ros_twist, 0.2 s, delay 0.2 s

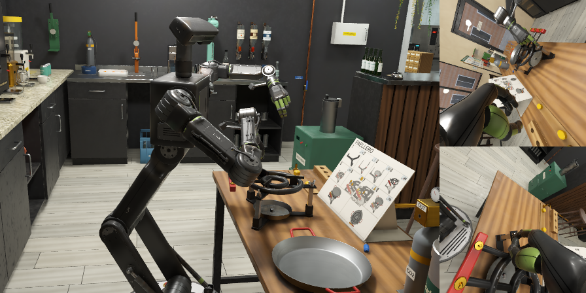R 300 11 169, 14 -30 -94, 9 95 -29, 0, tips 33 78 94, 26 108 122, 5 40 64, -10 38 58, -22 38 54. L 404 429 311, 42 -3 -91, -14 99 -10, 26, tips 16 -26 125, 24 -67 125, 6 -67 125, -10 -40 66, -21 -39 60. Base. Camera 409 -1615 734, -14 95 -28, 99 16 5

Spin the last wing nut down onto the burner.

right_twist: {linear: {x: 0.018, y: 0.052, z: 0.001}, angular: {x: 0.00, y: 0.00, z: 0.00}}
right_gripper: {position: 0.000}
right_thumb: {thumb_x: 0.000, thumb_y: 0.000, thumb_z: 0.000}
right_index: {index_x: 0.005, index_y: 0.006, index_z: 0.000}
right_middle: {middle_x: 0.000, middle_y: 0.000, middle_z: 0.000}
right_ring: {ring_x: 0.000, ring_y: 0.000, ring_z: 0.000}
right_little: {little_x: 0.000, little_y: 0.000, little_z: 0.000}
left_twist: {linear: {x: 0.000, y: 0.000, z: 0.000}, angular: {x: 0.00, y: 0.00, z: 0.00}}
left_gripper: {position: 0.026}
left_thumb: {thumb_x: 0.000, thumb_y: 0.000, thumb_z: 0.000}
left_index: {index_x: 0.000, index_y: 0.000, index_z: 0.000}
left_middle: {middle_x: 0.000, middle_y: 0.000, middle_z: 0.000}
left_ring: {ring_x: 0.000, ring_y: 0.000, ring_z: 0.000}
left_little: {little_x: 0.000, little_y: 0.000, little_z: 0.000}
cmd_vel: {linear: {x: 0.000, y: 0.000}, angular: {z: 0.00}}
